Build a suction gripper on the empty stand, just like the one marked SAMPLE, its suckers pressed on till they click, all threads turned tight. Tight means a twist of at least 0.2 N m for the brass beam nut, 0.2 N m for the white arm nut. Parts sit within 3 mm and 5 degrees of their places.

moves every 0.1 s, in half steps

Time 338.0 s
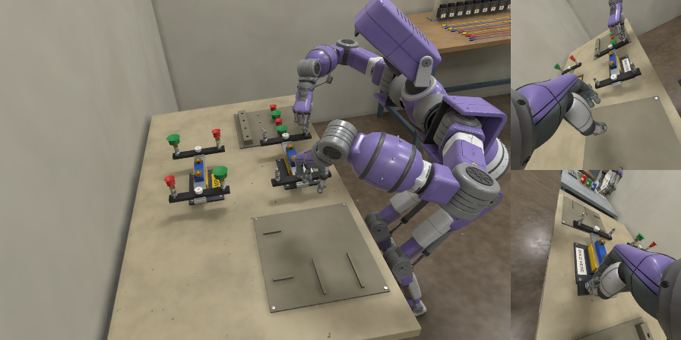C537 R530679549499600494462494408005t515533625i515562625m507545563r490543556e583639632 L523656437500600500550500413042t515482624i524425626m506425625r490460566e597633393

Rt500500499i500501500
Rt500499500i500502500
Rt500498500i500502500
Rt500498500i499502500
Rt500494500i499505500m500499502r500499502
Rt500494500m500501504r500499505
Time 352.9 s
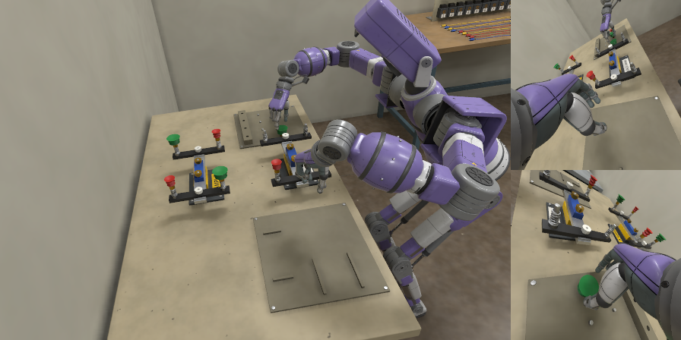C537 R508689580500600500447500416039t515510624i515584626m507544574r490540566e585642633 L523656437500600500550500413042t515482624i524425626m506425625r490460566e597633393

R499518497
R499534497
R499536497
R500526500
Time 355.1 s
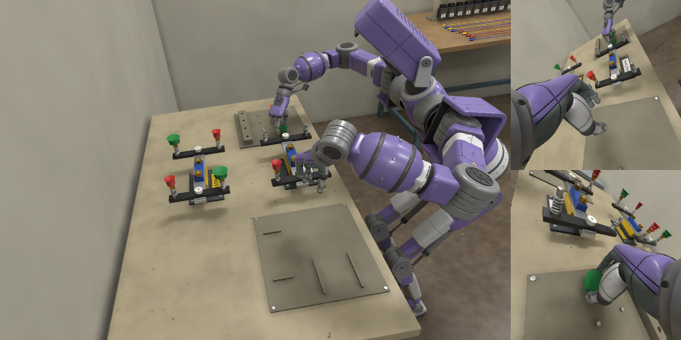C537 R508697579500600500446500416024t515520624i515573625m507544570r490540562e584643633 L523656437500600500550500413042t515482624i524425626m506425625r490460566e597633393

Rm500500497r500500497
hold
R500496500m500500497r500501497
R501478498
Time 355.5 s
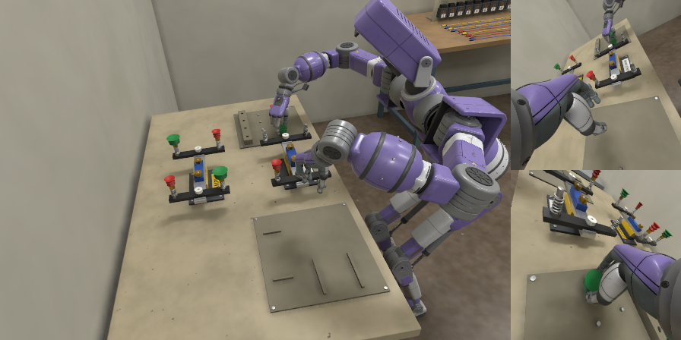C537 R508696579500600500446500416024t515520624i515573625m507544567r490541559e584643633 L523656437500600500550500413042t515482624i524425626m506425625r490460566e597633393

R503456490m500500497r500501498
R511442466
R520440439e487482496
R525440424m500501498r500501499e481480494
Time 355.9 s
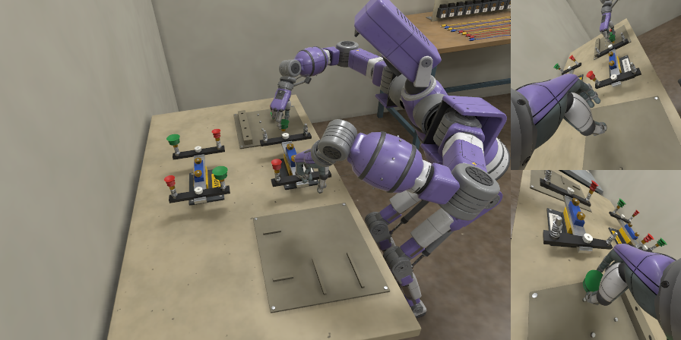C537 R510685572500600500446500416024t515520624i515573625m507544564r490541557e583641633 L523656438500600500550500413042t515482624i524425626m506425625r490460566e597633393

R528442421e476482490
R529446419e470484484
R527446416e464478480
R529456411e458472474
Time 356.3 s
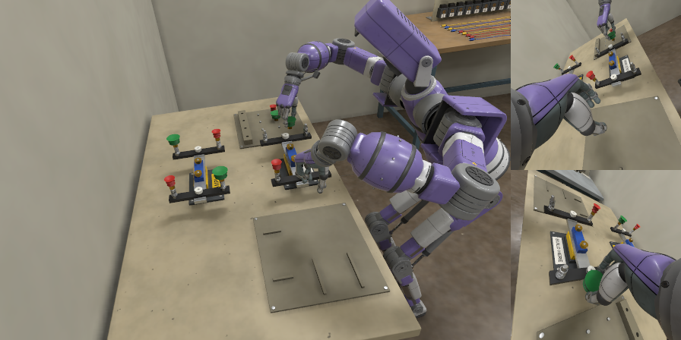C537 R516673554500600500446500416024t515520624i515573625m507545562r490542556e577637629 L523656438500600499550500413042t515482624i524425626m506425625r490460566e597633393

R532468407e454472468
R533478406
R532484403
R531488405
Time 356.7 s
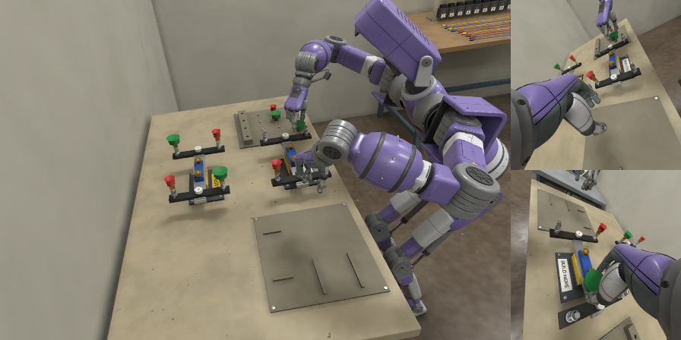C537 R523668534500600501446501416024t515520624i515573625m507545562r490542556e565631621 L523656437500600499550500413042t515482624i524425626m506425625r490460566e597633393

R532488403
R534488404e446468434
R534488404e448466426
R534488404t500518496r500501500e451468419
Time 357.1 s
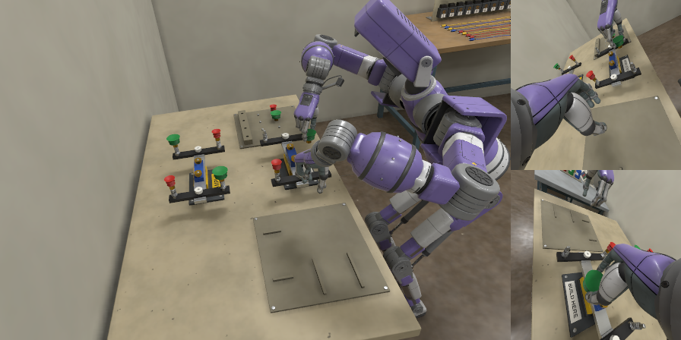C537 R530665512500600501446501416024t515520624i515573625m507545562r490542556e553624607 L523656437500600499550500413042t515482624i524425626m506425625r490460566e597633393

R532488403e456466414
R531490405
R530494409
R522504433
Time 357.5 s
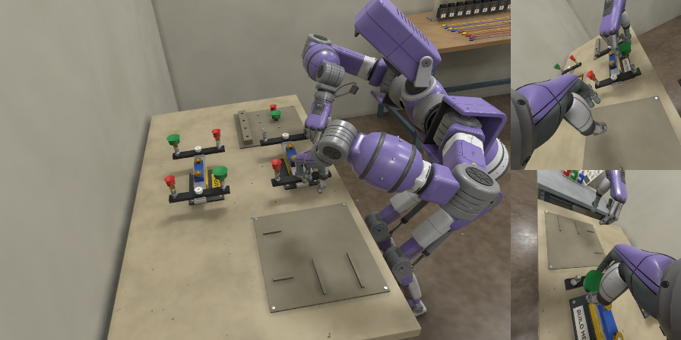C537 R536663492500600501446501416024t514520624i515573625m507545562r490543556e544618588 L523656437500600499550500413042t515482624i524425626m506425625r490460566e597633393

R516512457
R506510481
hold
hold
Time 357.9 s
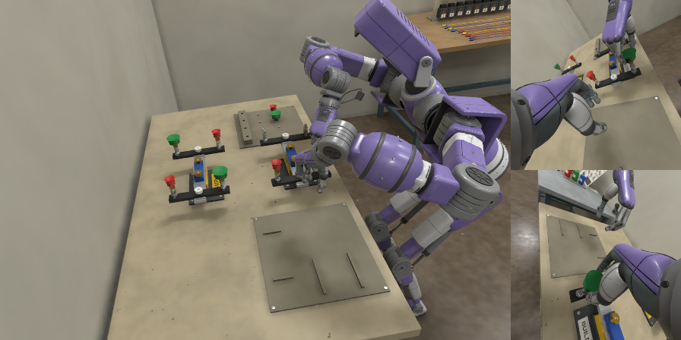C537 R538665486500600500446500416024t514520624i515573625m507545562r490543556e542618582 L523656438500600499550500413042t515482624i524425626m506425625r490460566e597633393

hold
R501500503
R501502503
R501504504
R503504505
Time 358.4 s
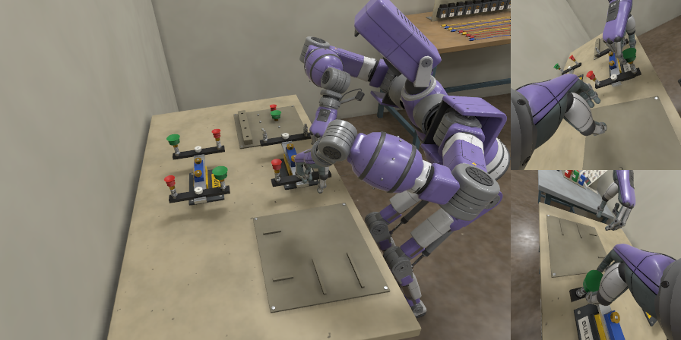C537 R538665487500600500446500416024t514520624i515573625m507545562r490543556e542618583 L523656437500600500550500413042t515482624i524425626m506425625r490460566e597633393

R503506503
R501508503
R500510500
R500512500
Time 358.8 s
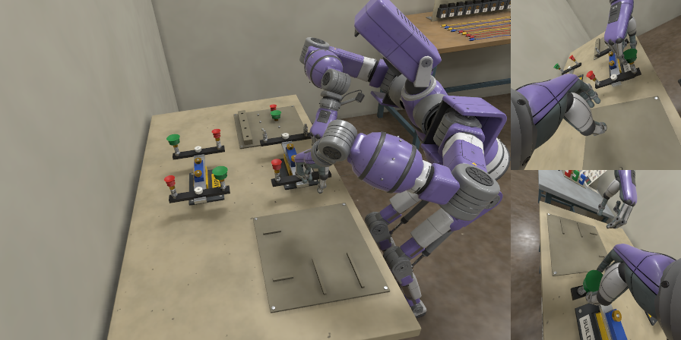C537 R539667487500600500446500416024t514520624i515573625m507545562r490543556e542619583 L523656437500600500550500413042t515482624i524425626m506425625r490460566e597633393

R500512500e501498498
R500512500
R500510500
hold
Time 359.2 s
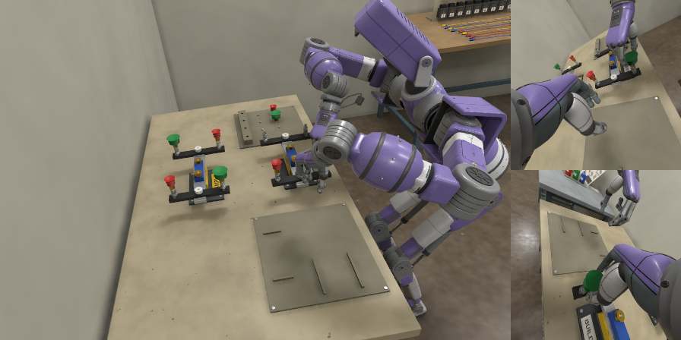C537 R539669487500600500447500416024t514520624i515573625m507545562r490543556e542620583 L523656437500600500550500413042t515482624i524425626m506425625r490460566e597633393

hold
Rt500515497i502485497
Rt500506499i501494499
Rt500499500i500501500
Rt500499500i500501500
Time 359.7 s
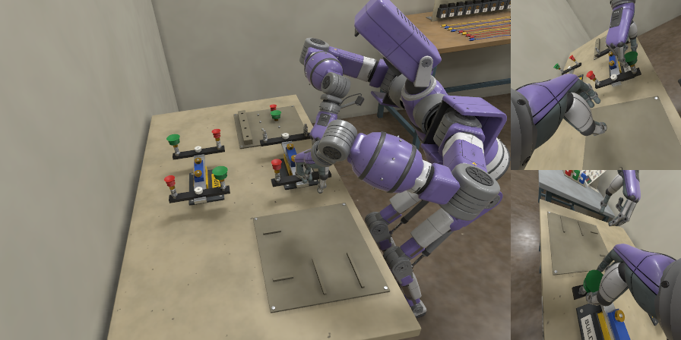C537 R539669487500600500446500416027t514519624i514575625m507545562r490543556e542620583 L523656437500600500550500413042t515482624i524425626m506425625r490460566e597633393

Rt500498500i500501500
Rt500498500i500502500
Rt500495500i500504500m500500501
Rt501492500i500508500m500499505r500498504
Rm500499506r500497506
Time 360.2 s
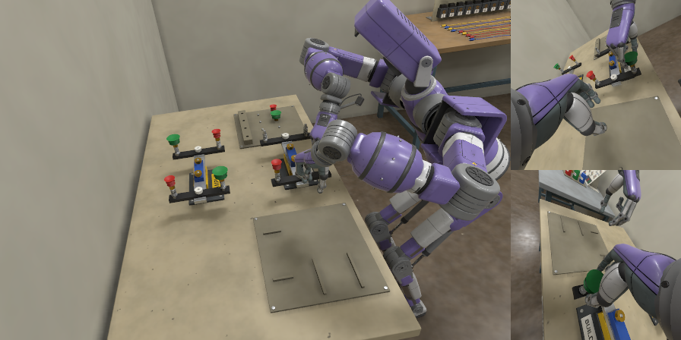C537 R539670487500600500446500416033t514514624i514580625m507545564r490543557e542620583 L523656437500600500550500413042t515482624i524425626m506425625r490460566e597633393

Rm500500506r500498507
Rm500500506r500499506
Rm500500506r500500504
R500498500
